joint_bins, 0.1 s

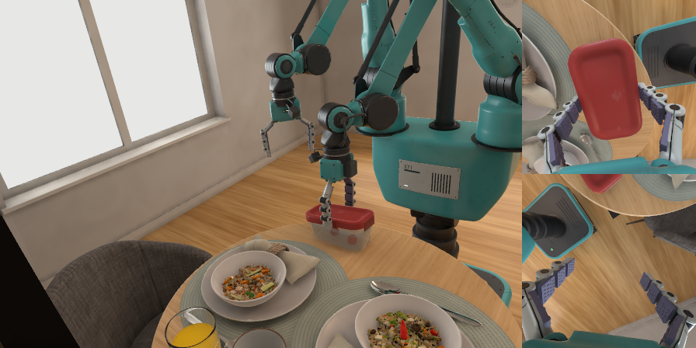R joints 23 7 140 0 90 -68, 359 -318 927, 0 0 -100, 70 -71 0, 116. L joints -36 39 149 -5 87 -54, 452 -103 820, 9 4 -100, -100 1 -9, 97. Torso joints 135. Camera 1150 330 1328, -65 -64 -41, -65 75 -14

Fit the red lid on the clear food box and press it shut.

128 128 128 128 128 128 255 129 128 128 128 128 127 202 128
